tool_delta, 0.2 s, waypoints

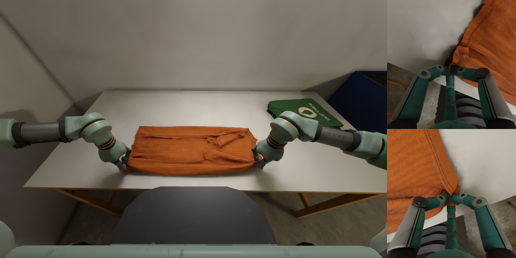R 292 535 279, 0 100 0, 50 0 -86, 5, tips 0 -12 145, 8 3 142, -10 5 143. L -310 539 276, 0 100 0, 49 0 87, 1, tips 0 10 143, 6 -5 143, -5 -6 143. Base. Head 0 48. Camera 1387, 0 74 67, 100 0 0

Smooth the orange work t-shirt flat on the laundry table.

R501500513500500500503t500518489i479489485m522488484 L500507513500500500508t500485491i481513485m519514484 B500500500 E500500
